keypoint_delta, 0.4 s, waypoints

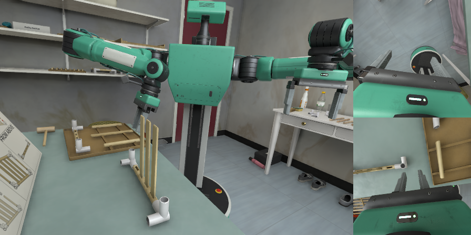R -125 205 624, -28 95 -14, -50 -2 87, 32. L 391 91 520, 0 100 0, -98 0 18, 110. Base. Camera 327, 2 25 97, 100 -7 0

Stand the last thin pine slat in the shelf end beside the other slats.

R386509568593511554590510552 L499500500501500501501499501 B500500500
